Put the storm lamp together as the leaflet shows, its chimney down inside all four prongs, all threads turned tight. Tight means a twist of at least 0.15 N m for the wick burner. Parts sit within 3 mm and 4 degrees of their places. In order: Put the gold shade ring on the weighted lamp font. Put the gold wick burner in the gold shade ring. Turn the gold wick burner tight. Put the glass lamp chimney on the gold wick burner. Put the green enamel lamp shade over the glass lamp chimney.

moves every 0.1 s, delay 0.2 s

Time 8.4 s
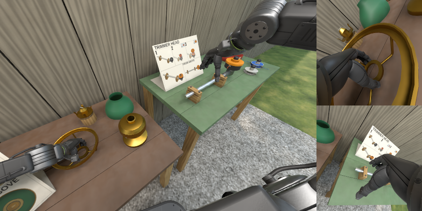C545 R549562354500600500472500596080t513490603i518589604m503590605r489590602l476588586e609520278 L406644313499600501513501401059t512498605i520427606m505427605r492467554l482467549e372563235

L501490500i499514499r500500498
L505476501m500514498r500500498l500500498
L511460503500501500500r500500498l500500498
L517446505500502500500
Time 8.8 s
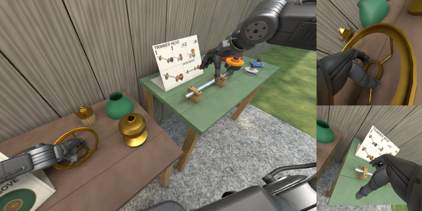C545 R549562354500600500472500596080t513490603i518589604m503590605r489590602l476588586e609520278 L406643313499600501513501401057t513496605i520427606m505427605r492467552l483466547e372562234

L522437507500503500500r500500498l500500498
L525434508500503500500
L527432509500503500500
L530433510500503500500r500499498l500499499
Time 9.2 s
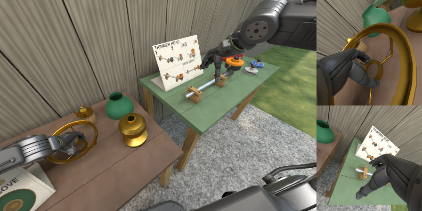C545 R549562354500600500472500596080t513490603i518589604m503590605r489590602l476588586e609520278 L411626315499600501511501401057t513496605i520427606m505427605r492467550l482467545e372556234

L535435511500503500500e509471524
L542442514499503500500e513470534
L550451517499503500500e518468542
L557465519e525467550
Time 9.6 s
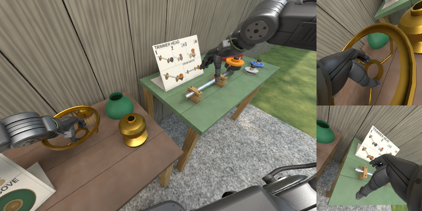C545 R549562354500600500472500596080t513490603i518589604m503590605r489590602l476588586e609520278 L421605319499600501508501400057t513496605i520427606m505427605r492466548l482466543e374548240

L563481521500503499500r500499499l500499499e532472556
L565495522e537480559
L566506522500503499500e540490559
L561511521e541497554
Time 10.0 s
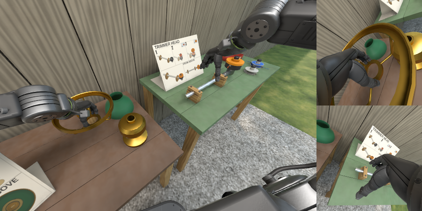C545 R549561354500600500472500596080t513490603i518589604m503590605r489590602l476588586e609520278 L439594325499600500505500400057t513496605i520427606m505427605r492465547l482465543e383538257

L555514518501503499500r499499500e540502547
L546514515
L538513512501502500500
L527510508
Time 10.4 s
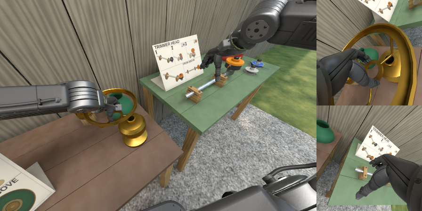C545 R549561354500600500472500596080t513490603i518589604m503590605r489590602l476588586e609520278 L459597332500600500503500400057t513496605i520427606m505427605r492465547l482465542e396537273

hold
hold
hold
hold
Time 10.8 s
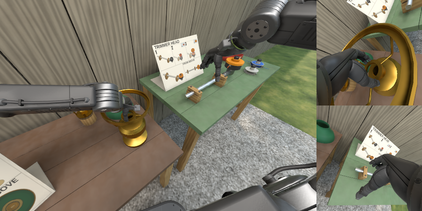C545 R549561354500600500472500596080t513490603i518589604m503590605r489590602l476588586e609520277 L468601335499600500501500400057t513496605i520427606m505427605r491464547l482465542e401539279

hold
hold
hold
hold
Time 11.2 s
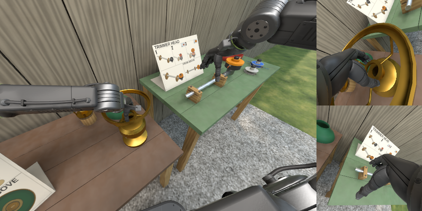C545 R549561354500600500472500596080t513490603i518589604m503590605r489590602l476588586e609520278 L468601335499600500501500400057t513496605i520427606m505427605r491464547l482465542e401539279

hold
L499499498
hold
hold
L499499499
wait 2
L500505499
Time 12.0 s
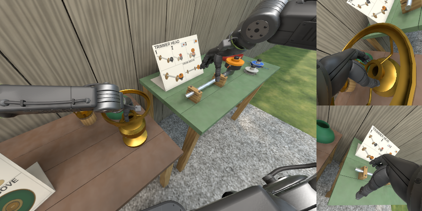C545 R549561354500600500472500596080t513490603i518589604m503590605r489590602l476588586e609520278 L468601335500600500501500400057t513496605i520427606m505427605r491464547l482465542e401539279

L501510499
L501514499501500500500
L501514499
L500513499
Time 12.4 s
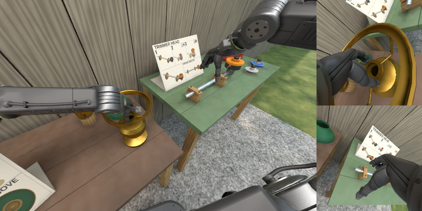C545 R549561354500600500472500596080t513490603i518589604m503590605r489590602l476588586e609520278 L468604335499600500501500400057t513496605i520427606m505427605r491464547l482465542e402540279

L500511499
L500509499
L500506499
L499503499
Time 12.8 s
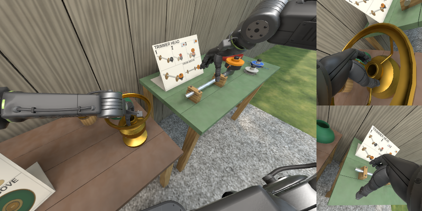C545 R549561354500600500472500596080t513490603i518589604m503590605r489590602l476588586e609520278 L468608335499600501501501400057t513496605i520427606m505427605r491464547l482465542e402543280

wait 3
L499501499t501485499i499507500m500507499
Lt499500500i500501500m500501500
Lt500501500i500499500m500499500
Lt500501500i500498500m500498500
Lt500501500i500498500m500498500
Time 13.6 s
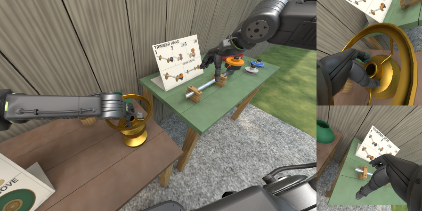C545 R549561354500600500472500596080t513490603i518589604m503590605r489590602l476588586e609520278 L468609335499600501501501400061t513499604i520425606m505425605r491464547l482465542e402544280

Lt500502500i500497500m500497500
Lt500506500i500492500m500491500r500500502l500501503
Lt500506500i500491499m500491500r500501503
Lt500503500i499494499m500495500r500502506l501502505
Li499500500l500501502
L500491498m500501500r500500503
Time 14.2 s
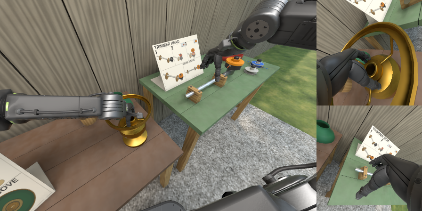C545 R549561354500600500472500596080t513490603i518589604m503590605r489590602l476588586e609520278 L468609335499600501501501400075t513505604i520417605m505416605r491465549l481466545e402544280

L500476498r500500503l500500501e499483495
L497458499500501500500r500500502
L493442501500502500500
L484435505500503500500r500500501l501500501
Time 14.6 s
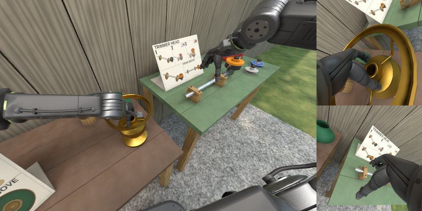C545 R549561354500600500472500596080t513490603i518589604m503590605r489590602l476588586e609520278 L468605335500600501501501400074t512504604i520417605m505417605r491466554l481467547e402540279

L472436509500504499500l501500501
L458448514500504499500l500500501e479485473
L445462519500504500500l500500501
L436479522500503500500l500500501
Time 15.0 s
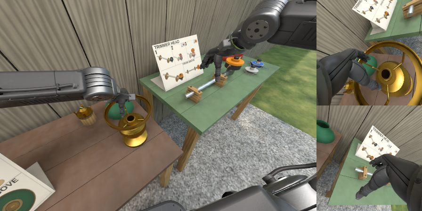C545 R549561354500600500472500596080t513490603i518589604m503590605r489590602l476588586e609520278 L462585337500600501498501400074t512504604i520418606m505417605r491466555l482467548e396532272

L432495524500503500500
L431510524500503500500
L433522523500504500500
L436531522e486524491
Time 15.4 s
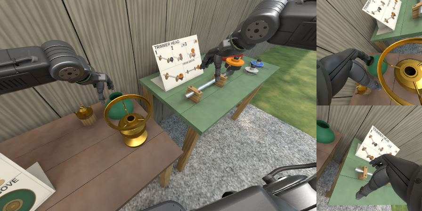C545 R549562354500600500472500596080t513490603i518589604m503590605r489590602l476588586e609520278 L443579345500600500494500400074t512504604i520418606m505417605r491466555l482467549e389536265

L439538520500504501500e489524493
L442542520501503501500e493525499
L444544519501504501500e495527501
L445545519501503500500
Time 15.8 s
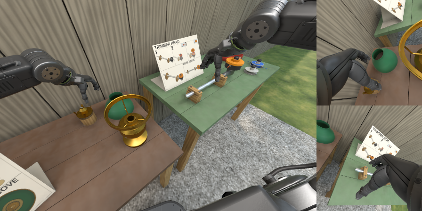C545 R549561354500600500472500596080t513490603i518589604m503590605r489590602l476588586e609520278 L422589352500600500489500401074t512504604i519418606m505417605r491466555l482467549e385543262

L446545518501503500500
L451541517500503500500
L458536514
L470526510501502501500
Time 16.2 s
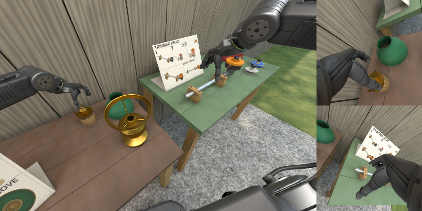C545 R549561354500600500472500596080t513490603i518589604m503590605r489590602l476588586e609520278 L404603359501600500485500401074t512504604i519418606m505417605r491466555l482467549e384553264

L483515505501501501500
hold
L499501500
hold
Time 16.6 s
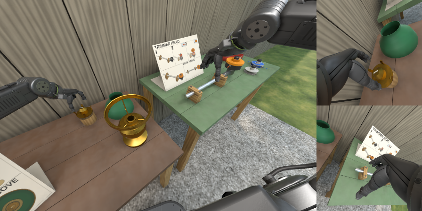C545 R549561354500600500472500596080t513490603i518589604m503590605r489590602l476588586e609520277 L395611362500600500483500401074t512504604i519418606m505417605r491466555l482467549e386558266

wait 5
L501499499
hold
hold
hold
L501508499t500497500i500502500m500503500
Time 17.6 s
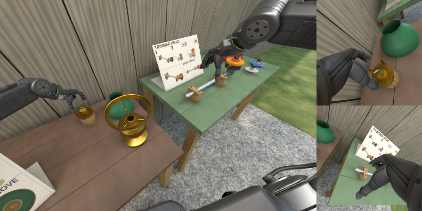C545 R549561354500600500472500596080t513490603i518589604m503590605r489590602l476588586e609520278 L395612363500600500483500401074t512504604i519418606m505417605r491466555l482467549e386558266

L502517499t500491500i500508500m500509500
L502525499t500488500i500511500m500512500
L501527500t500497500i500501500m500502500
L501524499t500488500i500505500m500506500r500500499l501500499
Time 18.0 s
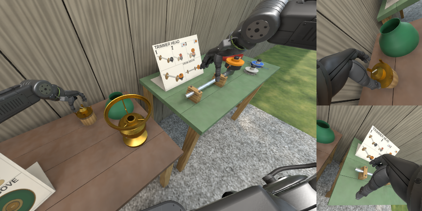C545 R549561354500600500472500596080t513490603i518589604m503590605r489590602l476588586e609520278 L395616363500600500483500401059t513497605i519425606m505424605r491466555l482467549e386560266

L501519499t500498500m500503500r501500500l500500501e504506505
L501512499i500503500e503503504
Lt500500499i500499500m500501500r500500501
Lt500501500i500501500
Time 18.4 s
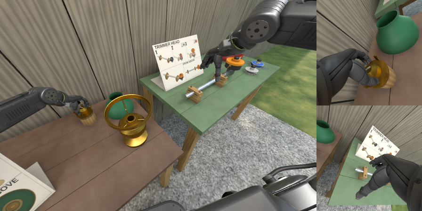C545 R549562354500600500472500596080t513490603i518589604m503590605r489590602l476588586e609520278 L395623363500600500483500401049t513491605i519429606m505429605r492466555l482467550e387563267

hold
hold
Lt500494500i500503500m500506500
Lt500489500i501508500m500511500
Lt500499500i501502500m500502500
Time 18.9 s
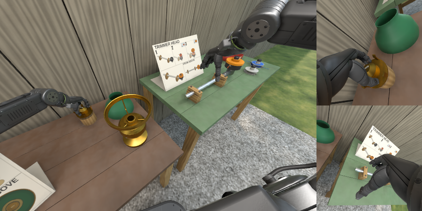C545 R549561354500600500472500596080t513490603i518589604m503590605r489590602l476588586e609520278 L395624363500600500483500401048t513491605i519430606m505430605r492466556l482467550e387563268

Lt501488498i500506499m500505499r500500499l501500499
Lt502474492i499512497m500511496r500500497l501500498
Lt505458482i498522494m499521492
Lt504460481i498521494m499522491l500500498
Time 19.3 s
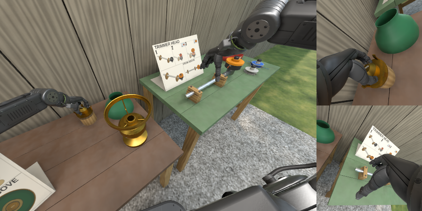C545 R549561354500600500472500596080t513490603i518589604m503590605r489590602l476588586e609520278 L395624363500600500483500401033t513482604i520436605m505436605r492466555l482467550e387563268

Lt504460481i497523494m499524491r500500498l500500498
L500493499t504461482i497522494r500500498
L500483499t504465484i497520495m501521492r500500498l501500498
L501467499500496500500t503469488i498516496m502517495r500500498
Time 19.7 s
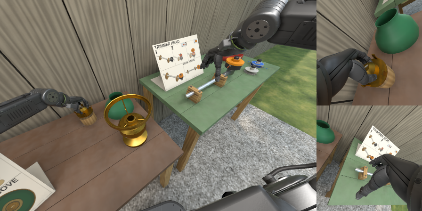C545 R549561354500600500472500596080t513490603i518589604m503590605r489590602l476588586e609520278 L395623363500600500483500401031t513481604i520438605m503437605r492466552l482467547e387563267

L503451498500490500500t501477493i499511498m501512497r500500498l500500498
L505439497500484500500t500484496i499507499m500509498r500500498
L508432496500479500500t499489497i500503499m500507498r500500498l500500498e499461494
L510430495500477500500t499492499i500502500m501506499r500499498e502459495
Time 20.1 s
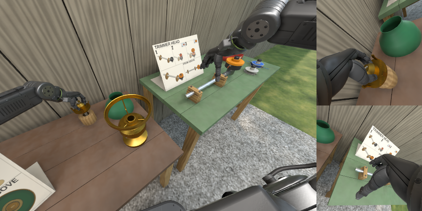C545 R549561354500600500472500596080t513490603i518589604m503590605r489590602l476588586e609520277 L396610363500600500492500400032t513482604i520438605m505437605r492466550l482467545e386556266

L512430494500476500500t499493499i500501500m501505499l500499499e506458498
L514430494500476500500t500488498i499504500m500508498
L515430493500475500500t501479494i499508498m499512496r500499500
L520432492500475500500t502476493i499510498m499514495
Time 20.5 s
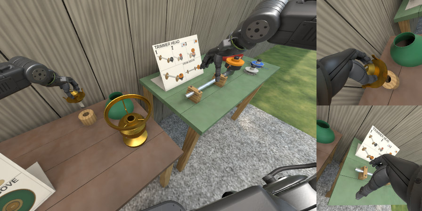C545 R549561354500600500472500596080t513490603i518589604m503590605r489590602l476588586e609520278 L399588361500600500518500402033t512483605i520438605m506436606r492466548l482466544e386542264

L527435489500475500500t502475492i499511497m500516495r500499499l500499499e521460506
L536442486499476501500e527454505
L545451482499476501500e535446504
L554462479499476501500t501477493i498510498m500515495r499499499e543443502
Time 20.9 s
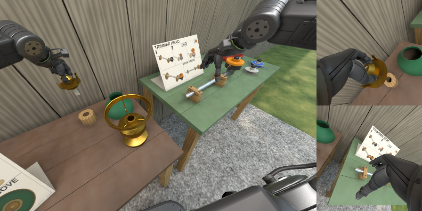C545 R549561354500600500472500596080t513490603i518589604m503590605r489590602l476588586e609520278 L407567358500600501544501410031t513482604i520439605m505437605r492465547l482465543e392530265

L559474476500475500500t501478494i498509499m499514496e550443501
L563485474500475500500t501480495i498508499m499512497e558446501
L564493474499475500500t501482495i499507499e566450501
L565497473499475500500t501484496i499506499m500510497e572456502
